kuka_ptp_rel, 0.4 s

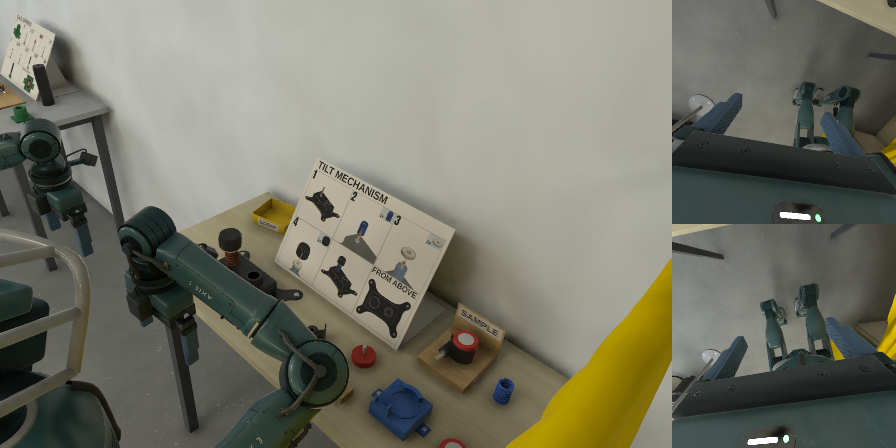R joints 107 6 -61 102 -65 115 -74, 287 17 257, 0 0 -100, 0 -100 0, 110. L joints 6 122 21 110 130 -102 29, 313 362 267, 0 0 -100, 0 -100 0, 110. Torso joints 255. Base. Camera -22 -554 926, 64 50 -58, 64 -77 5

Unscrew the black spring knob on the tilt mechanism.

R: PTP_REL {A1 0.05, A2 -0.01, A3 0.04, A4 0.09, A5 0.06, A6 -0.01, A7 0.12}
L: PTP_REL {A1 0.17, A2 -0.06, A3 -0.02, A4 0.09, A5 0.01, A6 -0.07, A7 0.06}
SET_base({forward 76.0, left 56.6, turn_left 0.07})
